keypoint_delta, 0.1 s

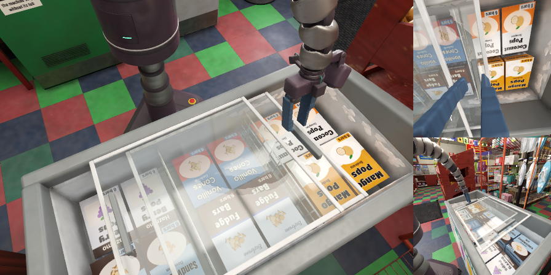R 303 717 463, 10 97 -21, 89 1 46, 40. Camera 1540, 0 87 49, 100 0 0

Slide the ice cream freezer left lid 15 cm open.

R501527497502500499502499499
